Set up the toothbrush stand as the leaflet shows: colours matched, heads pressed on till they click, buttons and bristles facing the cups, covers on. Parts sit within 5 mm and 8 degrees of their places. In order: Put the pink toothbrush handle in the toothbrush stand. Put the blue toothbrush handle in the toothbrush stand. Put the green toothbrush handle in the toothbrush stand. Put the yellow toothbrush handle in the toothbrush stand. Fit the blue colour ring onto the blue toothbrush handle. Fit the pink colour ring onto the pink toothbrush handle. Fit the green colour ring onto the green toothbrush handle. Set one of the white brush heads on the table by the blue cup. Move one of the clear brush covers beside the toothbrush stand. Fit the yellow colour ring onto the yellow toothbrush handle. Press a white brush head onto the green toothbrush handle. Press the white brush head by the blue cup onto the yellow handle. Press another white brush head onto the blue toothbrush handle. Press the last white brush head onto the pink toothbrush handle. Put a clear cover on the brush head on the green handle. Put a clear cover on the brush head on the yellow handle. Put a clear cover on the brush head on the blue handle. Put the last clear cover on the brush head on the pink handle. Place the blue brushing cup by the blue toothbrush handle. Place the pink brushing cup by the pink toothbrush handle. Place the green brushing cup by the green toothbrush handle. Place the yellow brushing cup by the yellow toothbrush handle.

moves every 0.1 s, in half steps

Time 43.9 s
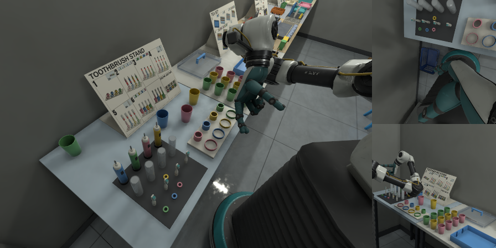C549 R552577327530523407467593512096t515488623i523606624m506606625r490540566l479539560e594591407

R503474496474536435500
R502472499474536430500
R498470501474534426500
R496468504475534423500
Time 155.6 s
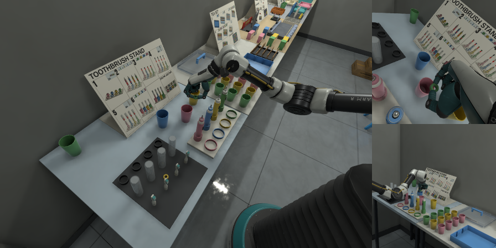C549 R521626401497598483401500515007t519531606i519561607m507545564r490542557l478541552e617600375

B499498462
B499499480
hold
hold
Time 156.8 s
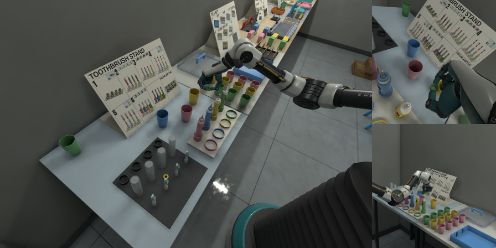C549 R535623412497599483401500515007t519531606i519561607m507545564r490542557l478541552e630598383

R578458515500466500500
R579460514500464500500
R575468512498466501500
R568478512497472500500
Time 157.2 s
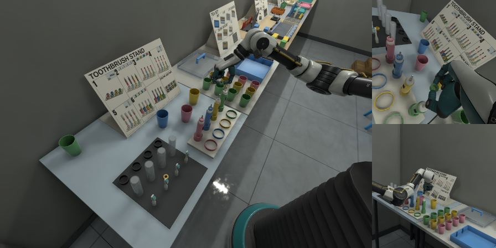C549 R549616415501599483400500493007t519531606i519561607m507545564r490542557l478541552e644587395

R548498507497480500500
R528514504
R512516499500494500500
hold
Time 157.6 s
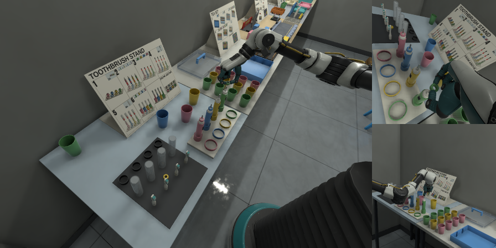C549 R555618416503598482401500484007t519531606i519561607m507545564r490542557l478541552e650581398

hold
hold
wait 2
R503496498
hold
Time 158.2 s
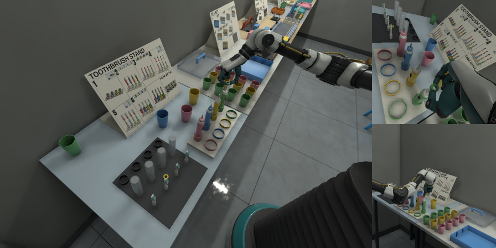C549 R556618416503598483401500483007t519531606i519560607m507545564r490542557l478541552e650581398

hold
hold
hold
R502500496
R502504496
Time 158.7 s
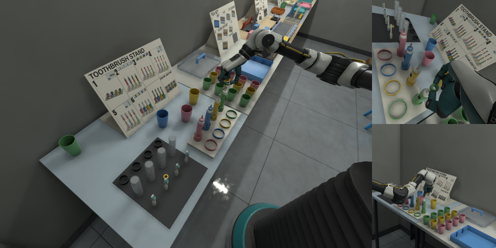C549 R556618416503598483401500483007t519531606i519560607m507545564r490542557l478541552e651581398

R500508497
R500508497
R500510497
R502510496
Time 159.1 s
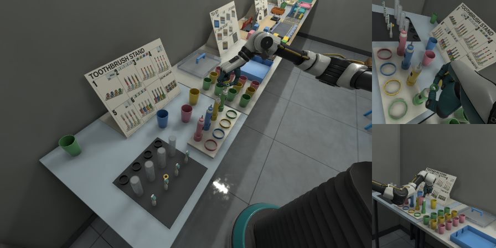C549 R555620416503598483401500483007t519531606i519560607m507545564r490542557l478541552e650582398

R503510498
R503508498
R502510499
R500510497
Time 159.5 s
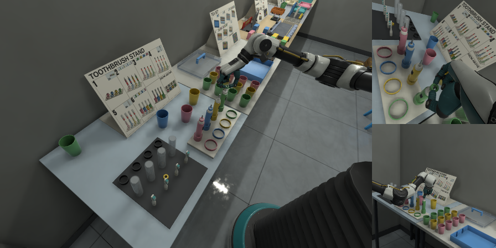C549 R556623416503598483401500483007t519531606i519560607m507545564r490542557l478541552e651583397

R500510497
R502508496
R503510498
R503510498
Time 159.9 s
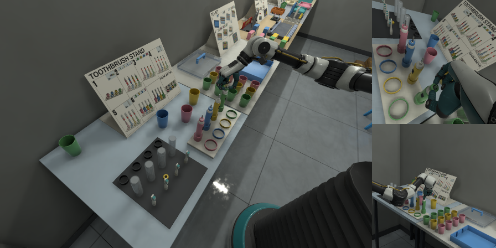C549 R556626416503598483401500483007t519531606i519560607m507545564r490542557l478541552e650584397

R502510499
R500510497
R500508497
hold
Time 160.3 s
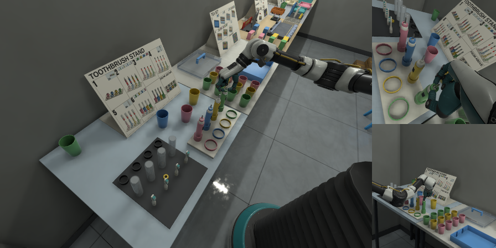C549 R555628416503598483401500483007t519531606i519561607m507545564r490542557l478541552e650586396

hold
hold
Rt500501500i500497499
Ri500499500
